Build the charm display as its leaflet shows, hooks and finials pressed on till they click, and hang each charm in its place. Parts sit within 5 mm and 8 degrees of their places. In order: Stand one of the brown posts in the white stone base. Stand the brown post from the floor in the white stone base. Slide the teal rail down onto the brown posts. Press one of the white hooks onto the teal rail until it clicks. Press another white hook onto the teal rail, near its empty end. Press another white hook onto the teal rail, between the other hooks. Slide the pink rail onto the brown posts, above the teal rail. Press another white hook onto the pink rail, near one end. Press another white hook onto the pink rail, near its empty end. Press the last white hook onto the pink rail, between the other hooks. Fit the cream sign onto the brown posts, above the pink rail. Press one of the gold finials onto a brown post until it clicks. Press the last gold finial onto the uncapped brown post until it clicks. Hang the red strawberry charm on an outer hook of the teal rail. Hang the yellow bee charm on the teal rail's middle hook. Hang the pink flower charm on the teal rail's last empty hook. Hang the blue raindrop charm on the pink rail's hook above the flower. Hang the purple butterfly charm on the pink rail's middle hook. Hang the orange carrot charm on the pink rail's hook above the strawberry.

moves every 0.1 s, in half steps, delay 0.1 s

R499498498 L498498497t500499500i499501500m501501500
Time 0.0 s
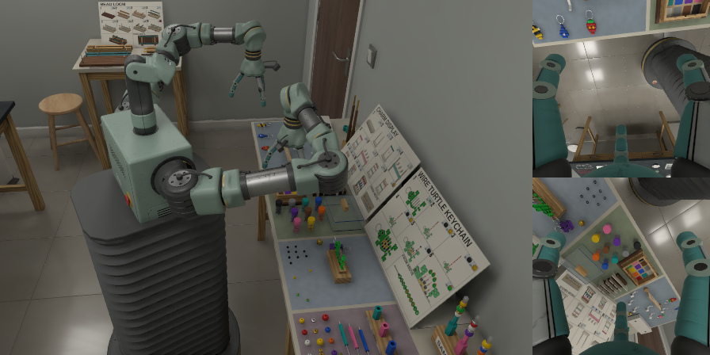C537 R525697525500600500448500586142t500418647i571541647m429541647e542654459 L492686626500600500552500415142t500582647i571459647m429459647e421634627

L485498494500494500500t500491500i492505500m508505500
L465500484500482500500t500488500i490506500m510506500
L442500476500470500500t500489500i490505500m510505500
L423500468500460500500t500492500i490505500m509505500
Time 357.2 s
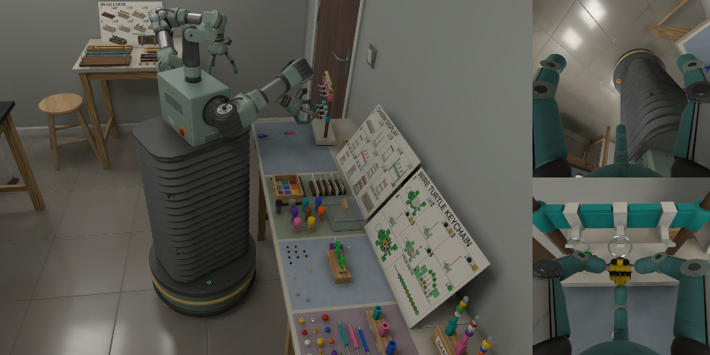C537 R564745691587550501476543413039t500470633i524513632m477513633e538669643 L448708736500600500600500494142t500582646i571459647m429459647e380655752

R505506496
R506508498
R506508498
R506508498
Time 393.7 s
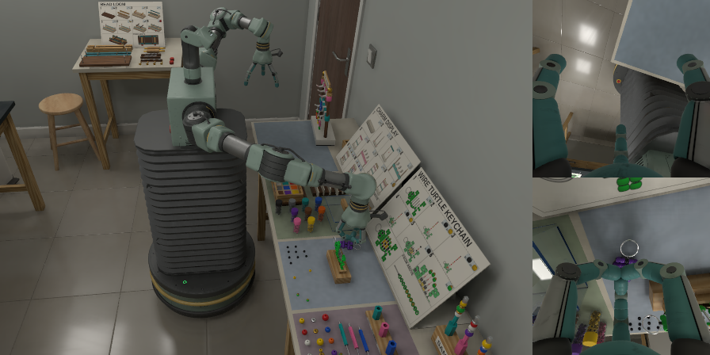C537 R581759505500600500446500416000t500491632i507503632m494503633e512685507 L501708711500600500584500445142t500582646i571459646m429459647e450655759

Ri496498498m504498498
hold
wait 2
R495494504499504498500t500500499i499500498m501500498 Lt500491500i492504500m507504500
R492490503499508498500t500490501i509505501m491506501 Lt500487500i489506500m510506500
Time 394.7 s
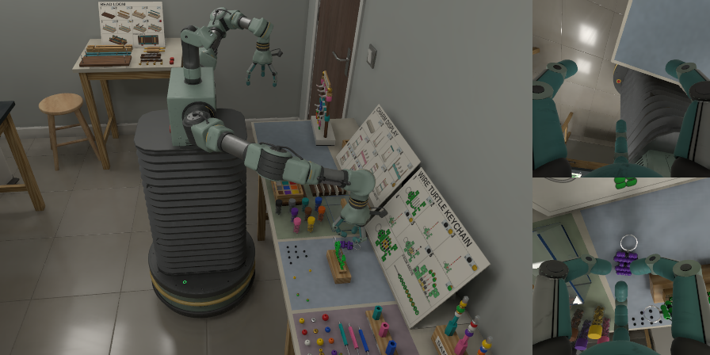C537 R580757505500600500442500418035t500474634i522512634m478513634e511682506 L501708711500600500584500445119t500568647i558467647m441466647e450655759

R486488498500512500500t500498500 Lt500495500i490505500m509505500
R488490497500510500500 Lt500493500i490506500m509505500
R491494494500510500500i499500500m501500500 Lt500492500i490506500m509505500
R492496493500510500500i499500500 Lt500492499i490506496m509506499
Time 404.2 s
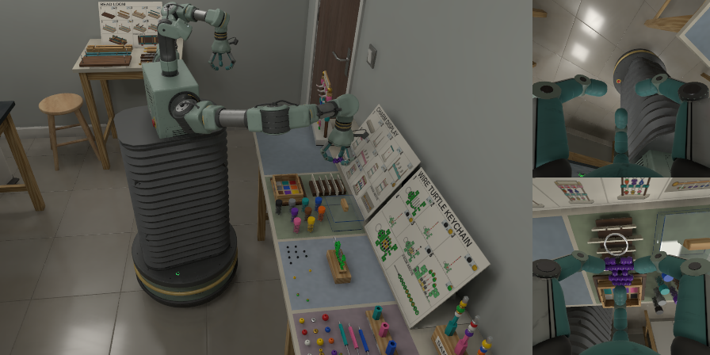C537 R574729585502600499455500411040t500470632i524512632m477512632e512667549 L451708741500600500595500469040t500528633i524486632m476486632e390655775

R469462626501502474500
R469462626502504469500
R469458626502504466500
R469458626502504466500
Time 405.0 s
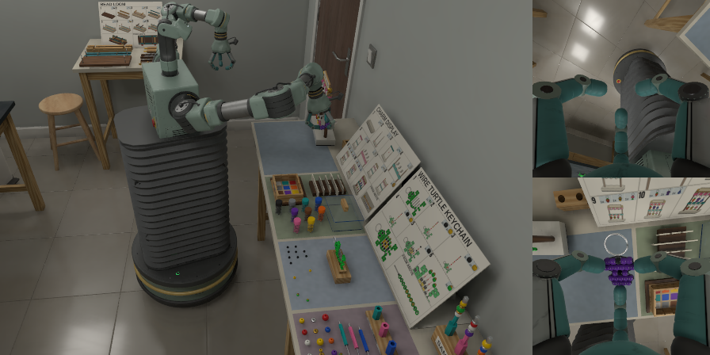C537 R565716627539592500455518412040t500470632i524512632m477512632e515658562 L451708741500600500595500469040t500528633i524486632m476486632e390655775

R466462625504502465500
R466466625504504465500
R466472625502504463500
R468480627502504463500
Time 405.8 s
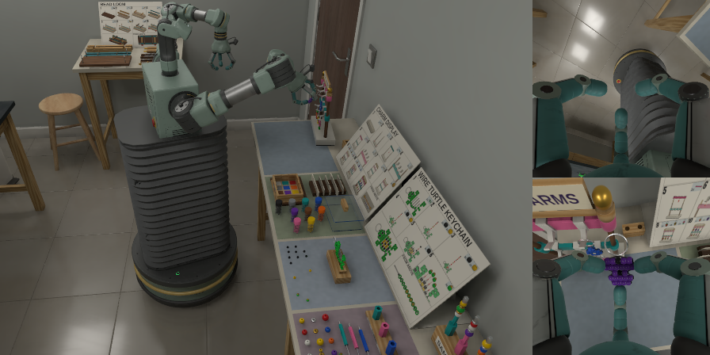C537 R555709670572569500464538415040t500470632i524512632m476511632e515649602 L451708741500600500595500469040t500528633i524486632m476486632e390655775

R480530620504502465500
R490538600503502468500
R502542576502500473500
R518538544501500482500
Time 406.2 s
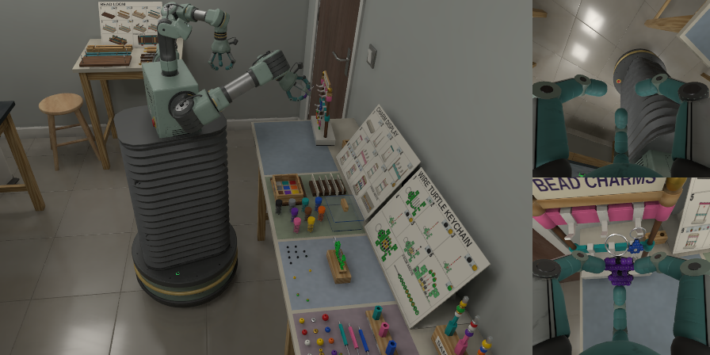C537 R553715689584554500471546416040t500470632i524512632m476511632e511654624 L451708741500600500595500469040t500528633i524486632m476486632e390655775

R527532520
R524518505
hold
R503500498502500499500
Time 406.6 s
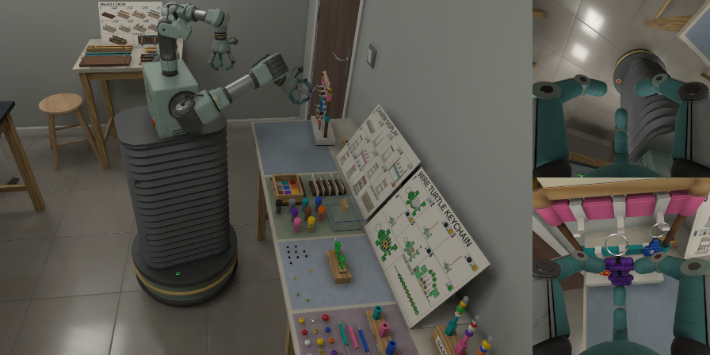C537 R557719692586551500473547416040t500470632i524512632m476511632e511659628 L451708741500600500595500469040t500528633i524486632m476486632e390655775

hold
hold
hold
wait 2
R498496494
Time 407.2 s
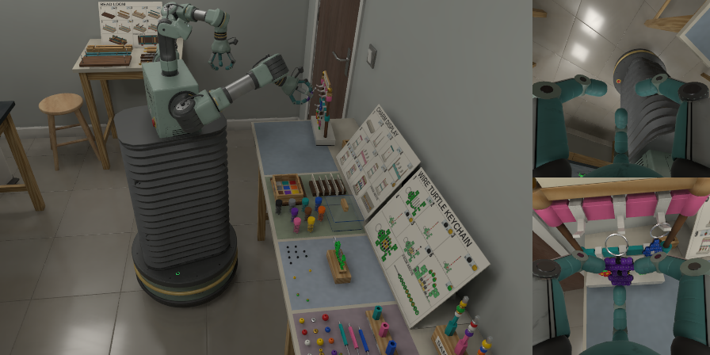C537 R557719692586550501473548416040t500470632i524512632m476511632e511659628 L451708741500600500595500469040t500528633i524486632m476486632e390655775

R500496493
hold
hold
hold
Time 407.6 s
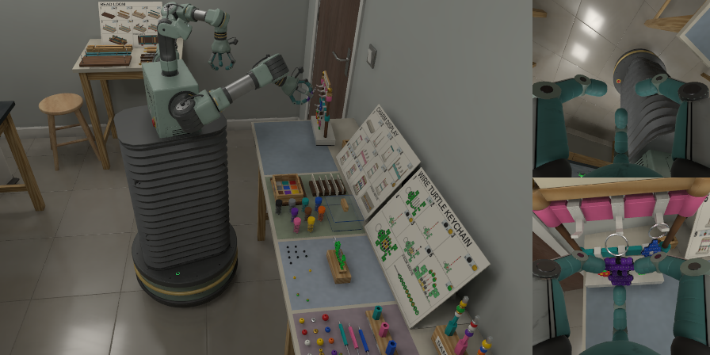C537 R557719691586550501473548416040t500470632i524512632m476511632e511659627 L451708741500600500595500469040t500528633i524486632m476486632e390655775

R496498495
R497500492
R504500492
R515498494
R524498495
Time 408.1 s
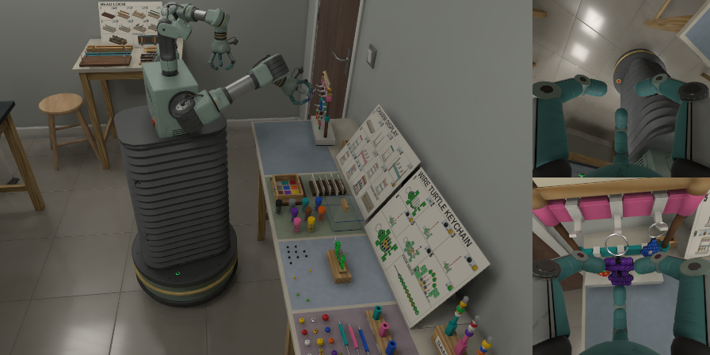C537 R558719691586550501473548416040t500470632i524512632m476511632e512659627 L451708741500600500595500469040t500528633i524486632m476486632e390655775

R526498498
R519498498
hold
R503500498
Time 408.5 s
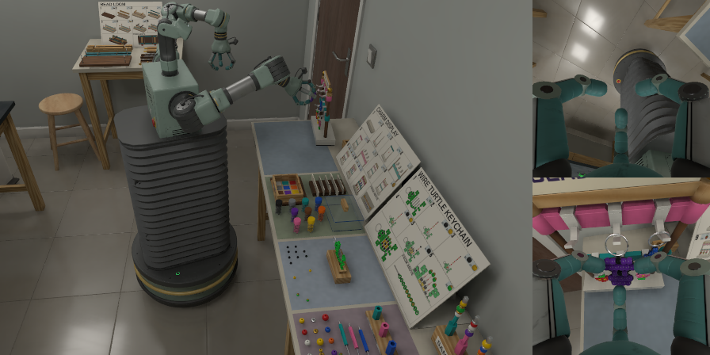C537 R562720691586550501473548416040t500470632i524512632m476511632e513660626 L451708741500600500595500469040t500528633i524486632m476486632e390655775

R502504496
R505508496
R506508498
R506508498
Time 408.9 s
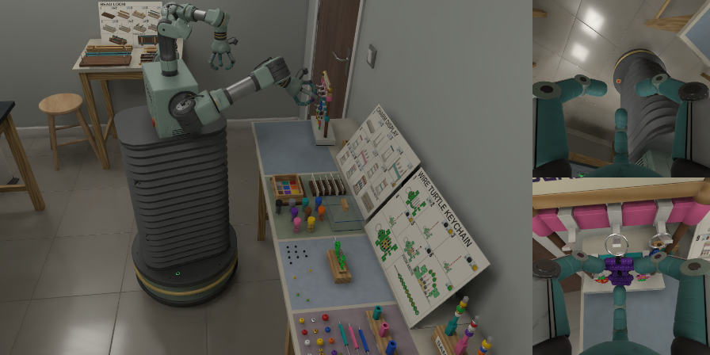C537 R563721691586550501473548416040t500470632i524512632m476511632e513661626 L451708741500600500595500469040t500528633i524486632m476486632e390655775

R503508498
R502504496
hold
hold
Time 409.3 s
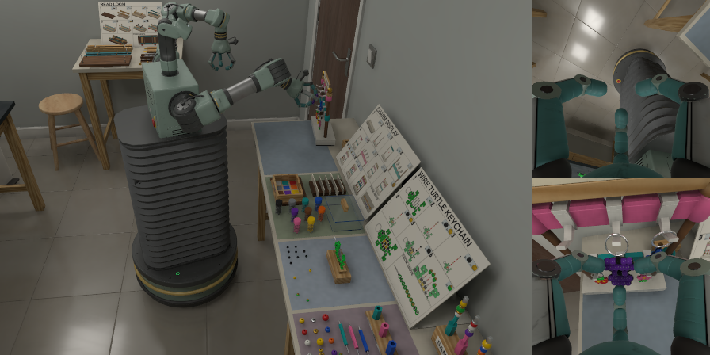C537 R563722691586550501473548416040t500470632i524512632m476511632e513662626 L451708741500600500595500469040t500528633i524486632m476486632e390655775

hold
Ri498498500
Rt500501500i499499500m501500500
Rt500499501i501500500m499500500
Rt500498503i502501500m498501500
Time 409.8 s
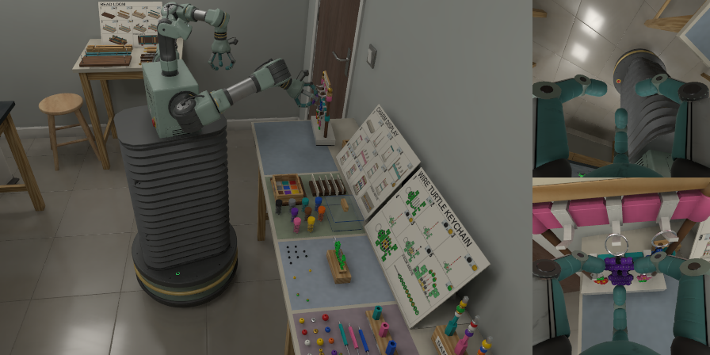C537 R564722691586550501473548416040t500469632i524512632m476511632e513662626 L451708741500600500595500469040t500528633i524486632m476486632e390655775

Rt500497504i503502500m496502500
Ri506504504m494504504
Rt500499501i505504504m495504504
Rt500499500m497504503
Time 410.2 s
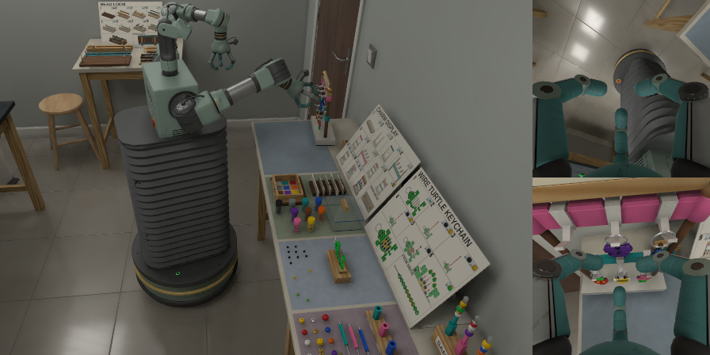C537 R564722691586550501473548416049t500466636i528515634m471514634e514662626 L451708741500600500595500469040t500528633i524486632m476486632e390655775

hold
Ri500501500
Rm500501500
hold
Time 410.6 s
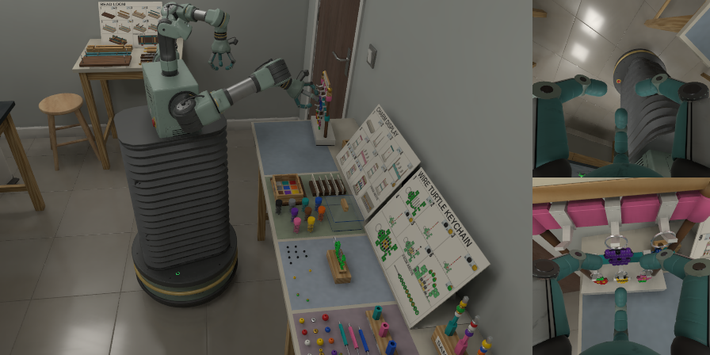C537 R564722691586550501473548416053t500466636i530517636m470517636e513662626 L451708741500600500595500469040t500528633i524486632m476486632e390655775

hold
hold
hold
hold
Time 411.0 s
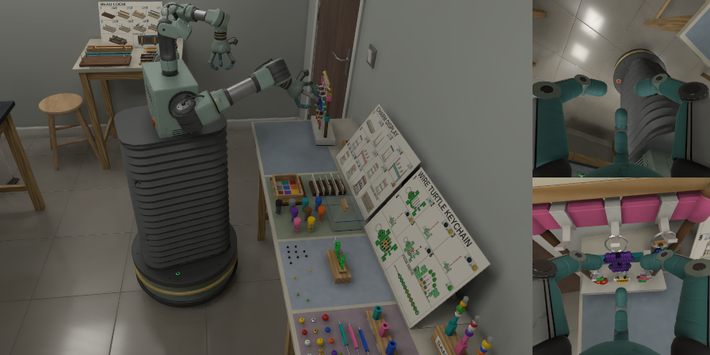C537 R564722691586550501473548416053t500466636i530517636m470517636e513662626 L451708741500600500595500469040t500528633i524486632m476486632e390655775

hold
R482488499t500502497i499500499m501499499
R463476498t500503499i497498499m504498499
R447464500t500501499i498499497m502499497
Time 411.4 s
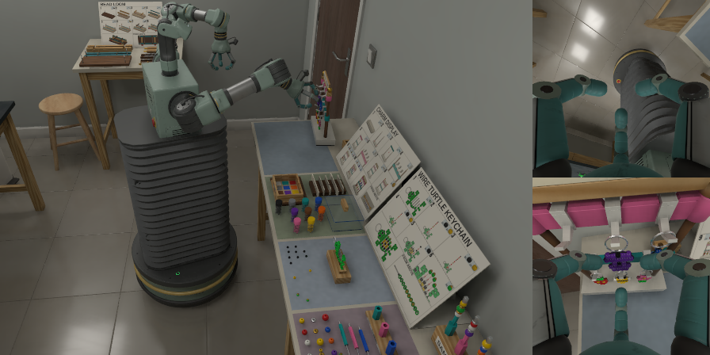C537 R563722691586550501473548416051t500467634i529517636m470517636e513661626 L451708741500600500595500469040t500528633i524486632m476486632e390655775

R443458498i499499500m501499500
R454442499t500502499i497498499m503498499
R470424497498500501500t500500499i501500500m499500500
R495398496t500501500i498499498m502499498
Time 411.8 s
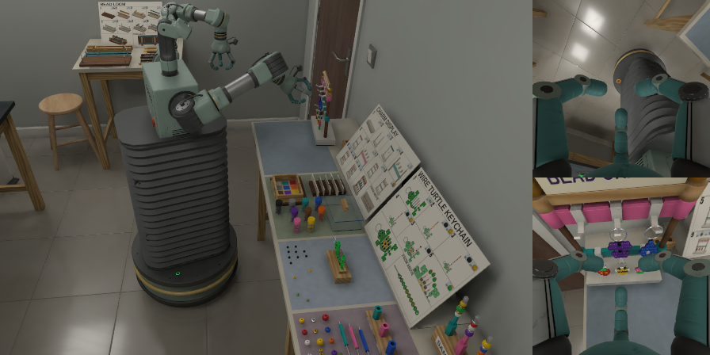C537 R555716691586550501473548416047t500468634i527516635m473516634e510656627 L451708741500600500595500469040t500528633i524486632m476486632e390655775

R512382496t500499500i501501499m499501499
R519384496t500501499i499500499m501500499
R515402496t500500499i501501499m499501499
R508436497
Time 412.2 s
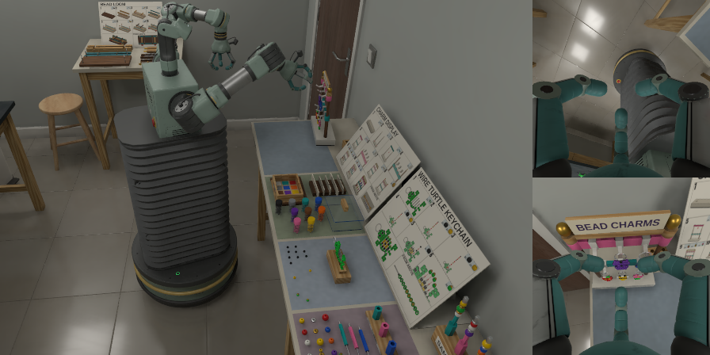C537 R555698691586551501473547416046t500468633i527515633m473515633e507646623 L451708741500600500595500469040t500528633i524486632m476486632e390655775

hold
Rm499500500
hold
hold
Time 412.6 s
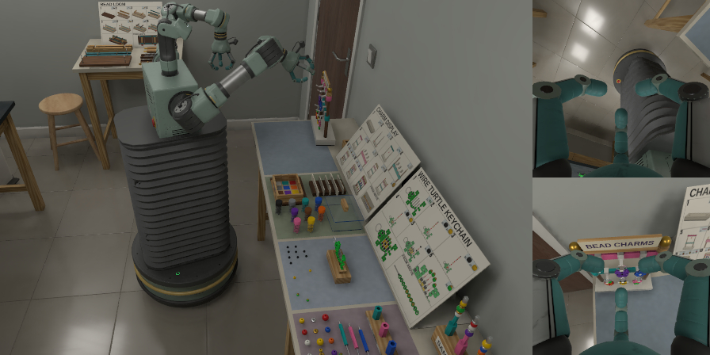C537 R556690691586551501473547416047t500468633i527516632m472516632e505642622 L451708741500600500595500469040t500528633i524486632m476486632e390655775

B500499500
B499495500
B498489500
B497483500
R500496490502500499500 B497477500
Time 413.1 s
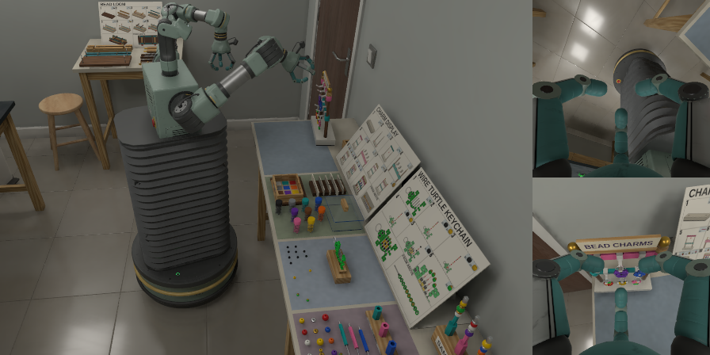C537 R557691689586551500473547416047t500468633i527516632m472516632e506642618 L451709739500600499595500469040t500528633i524486632m476486632e391655771

B496472500
B495466500
B494461500
B493455500
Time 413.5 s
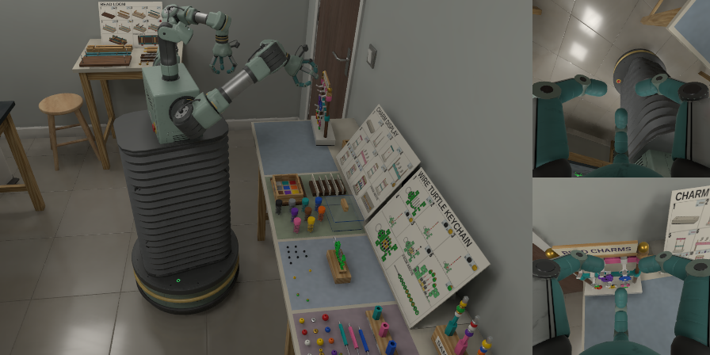C537 R560690677586550501473547416047t500468633i527516632m472516632e509642605 L455708727500600500595500469040t500528633i524486632m476486632e394655758

B492450500
B491446500
B491442500
B491438500
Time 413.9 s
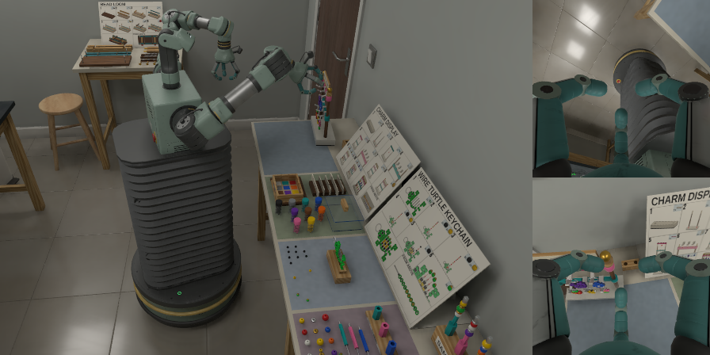C537 R564690656586550501473547416047t500468633i527516632m472516632e514642584 L459708707500600500595500469040t500528633i524486632m476486632e399655737

B490434500
B489431500
B489428500
R496496495 B489426500
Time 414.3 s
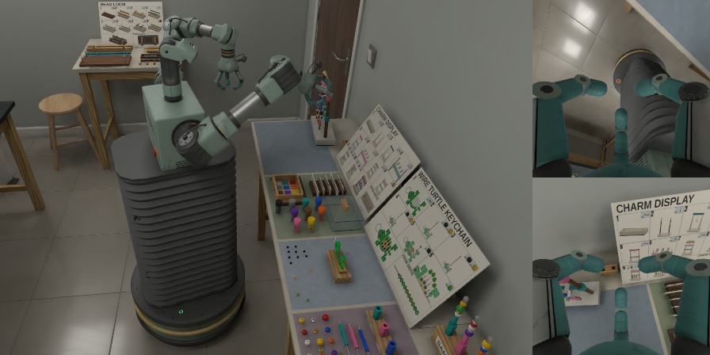C537 R570691634586550501473547416047t500468633i527516632m472516632e518642564 L465708684500600500595500469040t500528633i524486632m476486632e403655717

B488424500
B488422500
B488421500
B488421500
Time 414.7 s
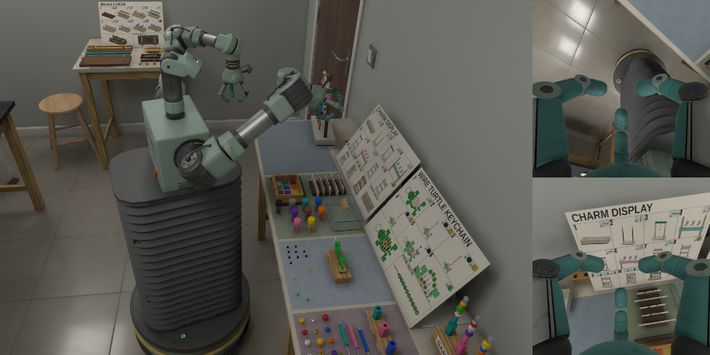C537 R577690604586550501473547416047t500468633i527516632m472516632e525642535 L472708654500600500595500469040t500528633i524486632m476486632e410655687

B488421500
B488421500
B488421500
B488423500
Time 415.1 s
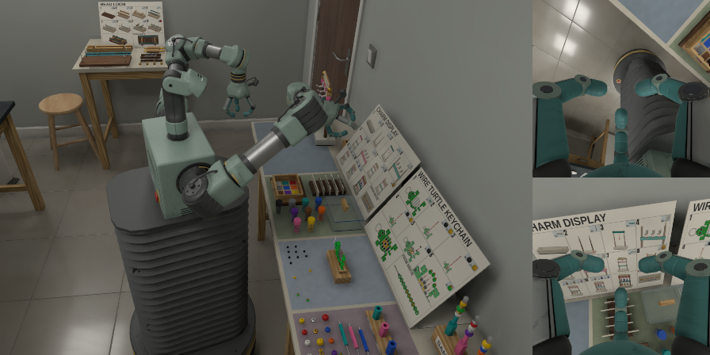C537 R584690572586550501473547416047t500468633i527516632m472516632e533642503 L479708623500600500595500469040t500528633i524486632m476486632e418655656

B488425500
B489427500
B489429500
B490433500
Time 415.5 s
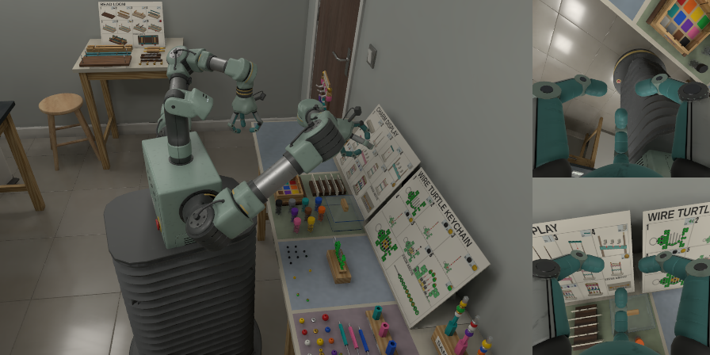C537 R591690542586550501473547416047t500468633i527516632m472516632e540642473 L486708592500600500595500469040t500528633i524486632m476486632e425655626

B490436500
B491440500
B491444500
B492448500
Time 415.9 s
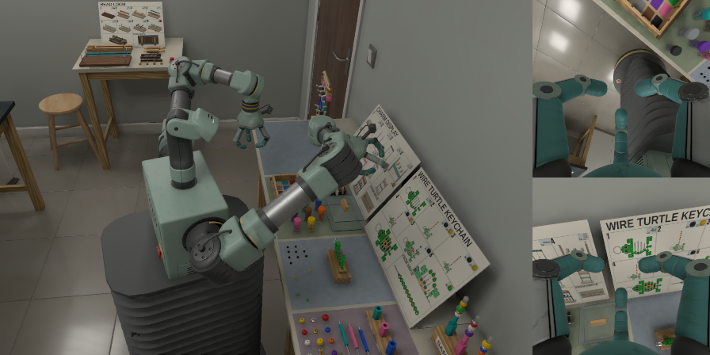C537 R598690513586550501473547416047t500468633i527516632m472516632e547642442 L493708564500600500595500469040t500528633i524486632m476486632e432655595

B493453500
B494458500
B494463500
B495468501
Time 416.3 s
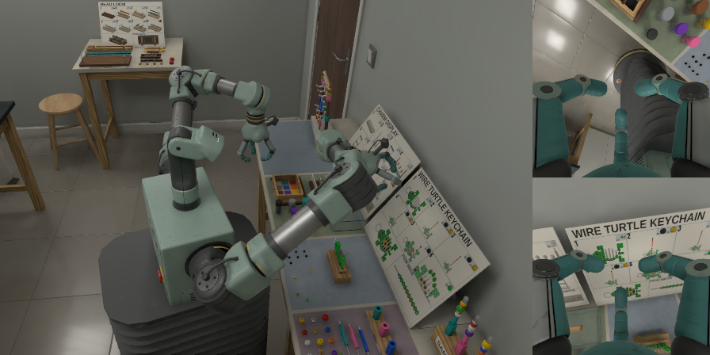C537 R602690497586550501473548416047t500468633i527516632m472516632e550642428 L497708547500600500595500469040t500528633i524486632m476486632e435655581

B496475500
B497481500
B498486500
B499492500
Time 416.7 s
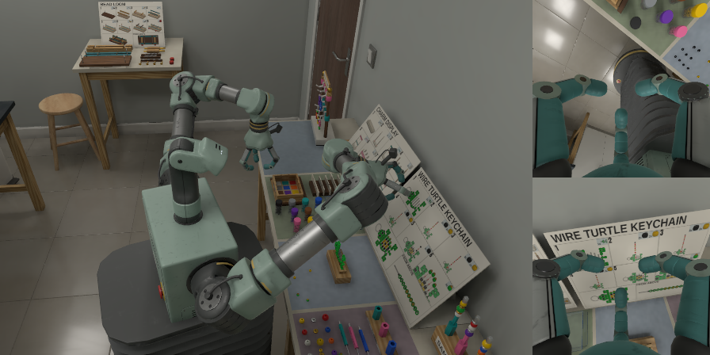C537 R604690486586550501473548416047t500468633i527516632m472516632e553642418 L499708536500600500595500469040t500528633i524486632m476486632e438655570

hold
hold
hold
hold
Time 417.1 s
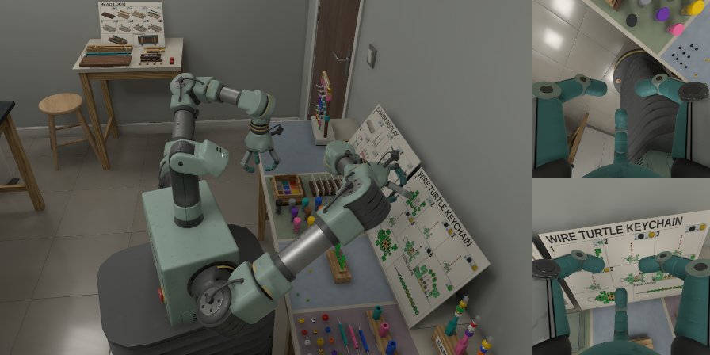C537 R605690484586550501473547416047t500468633i527516632m472516632e553642416 L500708535500600500595500469040t500528633i524486632m476486632e438655568

hold
hold
hold
hold
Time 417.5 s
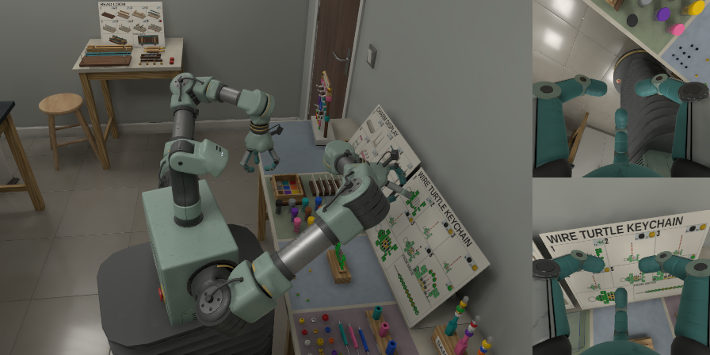C537 R605690484586550501473547416047t500468633i527516632m472516632e553642415 L500708535500600500595500469040t500528633i524486632m476486632e438655568

hold
R502508476508506504500
R505518454519512508500
R509530428528518514500
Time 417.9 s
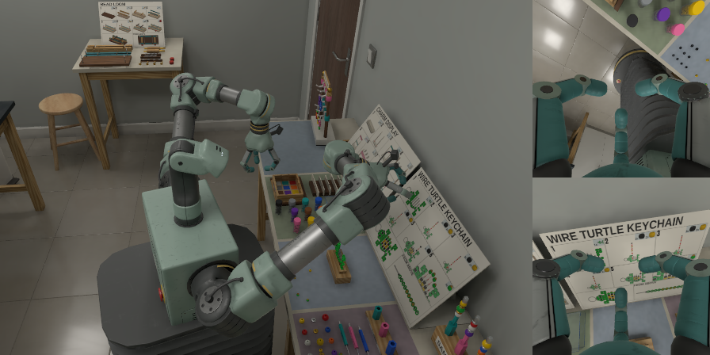C537 R605691484586550501473548417047t500468633i527516632m472516632e554642415 L500708535500600500595500469040t500528633i524486632m476486632e438655568

R508536417535522516500
R506538411536524518500
R502538409536526518500
R499538408533526518500
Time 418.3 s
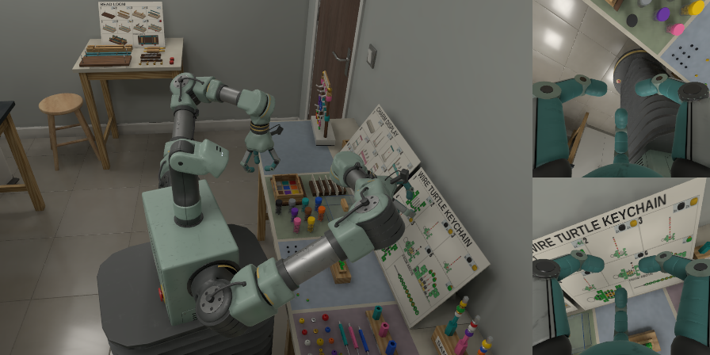C537 R606697472582558501459559430047t500468633i527516632m472516632e560646403 L500708535500600500595500469040t500528633i524486632m476486632e438655568

R496536408533528518500
R493536408532528519500
R492536406532530519500
R490534407532530519500
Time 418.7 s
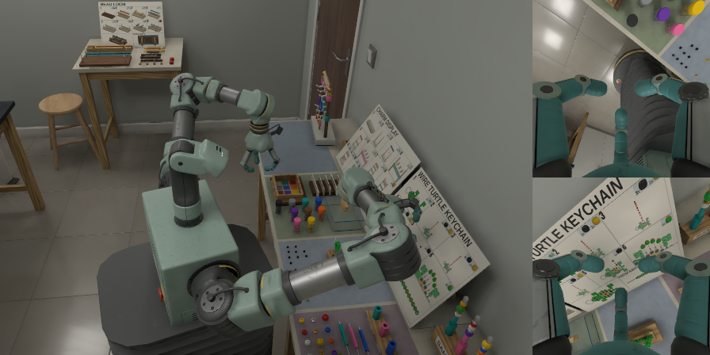C537 R606704455574567501441565453047t500468633i527516632m472516632e566652383 L500708535500600500595500469040t500528633i524486632m476486632e438655568

R488534407532532519500
R486532408530532517500
R485532406529532518500
R485530406527532520500
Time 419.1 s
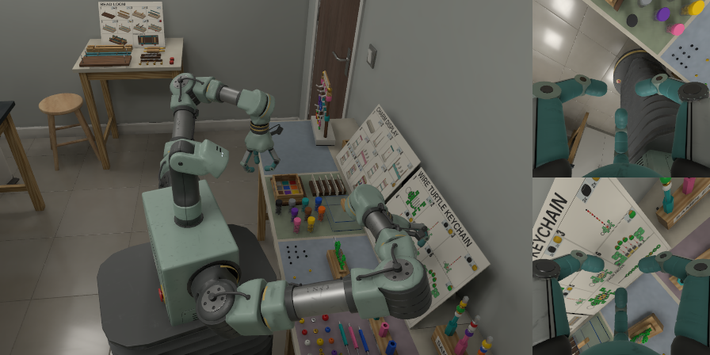C537 R604711439566575501427565477047t500468633i527516632m472516632e567659367 L500708535500600500595500469040t500528633i524486632m476486632e438655568

R485530406527534520500
R483530408526536518500
R485530406523536518500
R485528406523536518500
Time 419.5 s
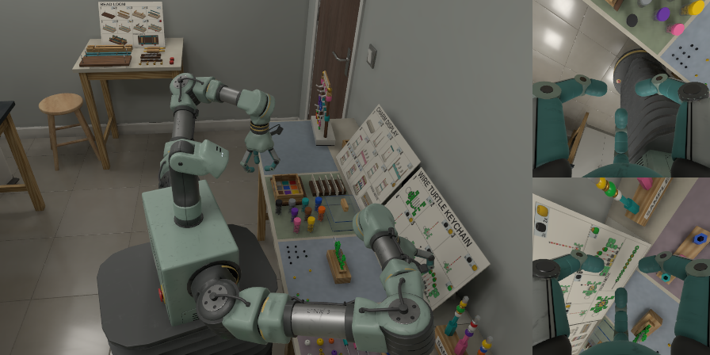C537 R602716424558582501419558502047t500468633i527516632m472516632e565667351 L500708535500600500595500469040t500528633i524486632m476486632e438655568

R486528405522536519500
R488528407522538519500
R489528406522538519500
R492528406520538517500
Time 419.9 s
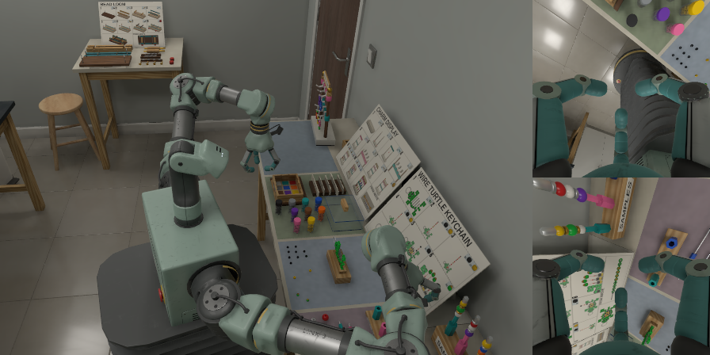C537 R600721410550587500416548523047t500468633i527516632m472516632e561672340 L500708535500600500595500469040t500528633i524486632m476486632e438655568

R495528406519538518500
R500528407519540518500
R505528406517540520500
R510528407516542518500
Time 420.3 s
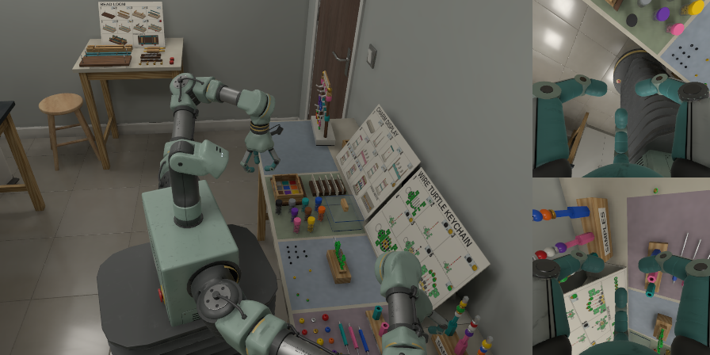C537 R599727393539592501420533550047t500468633i527516632m472516632e552680325 L500708534500600500595500469040t500528633i524486632m476486632e438655568

R516530408513542518500
R524530412513542518500
R531532414512542519500
R540534417512542519500
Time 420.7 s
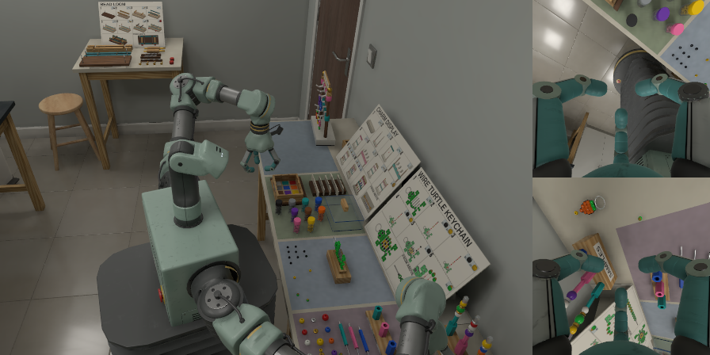C537 R603733377529596500432520570047t500468633i527516632m472516632e547684318 L500708534500600500595500469040t500528633i524486632m476486632e438655568

R547536422510542517500
R556538431508542517500
R561540442508542517500e528504527
R569544456506542518500
